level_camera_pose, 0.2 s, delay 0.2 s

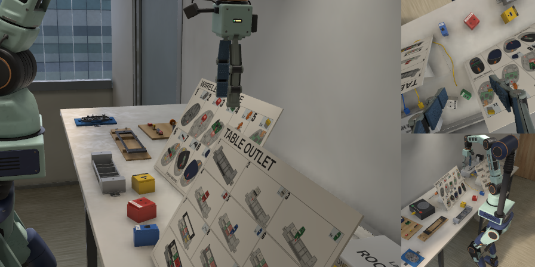R 62 198 1004, 0 100 0, -19 0 98, 85. Base. Camera 502, 1 27 96, 100 -3 0
R516550501500600500481500598085 B500500500

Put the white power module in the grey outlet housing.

R536553488500600499495501600072
